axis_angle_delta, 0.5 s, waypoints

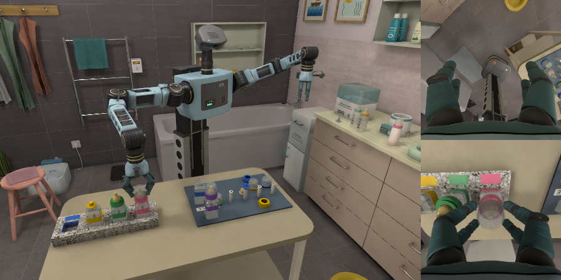R 336 -592 152, 0 -1 -100, 45 89 -1, 42, tips 19 -30 131, 19 28 130, -19 29 131, -19 -29 131. L 428 363 369, 0 0 -100, 52 -86 0, 112, tips 19 66 131, 19 -66 131, -19 -66 131, -19 66 131. Base. Camera 1149 -941 757, -68 60 -42, 66 75 0

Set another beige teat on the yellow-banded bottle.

right position: -0.1 0.0 3.6; rotation: -0.44 0.87 0.23 0.1; gripper: 4.6; thumb: 0.0 -0.2 0.1; index: 0.0 0.2 0.1; middle: 0.0 0.2 0.0; ring: 0.0 -0.2 0.0
left position: 0.0 0.0 0.0; rotation: -0.82 -0.56 0.07 0.1
base: 0.0 0.0 0.0
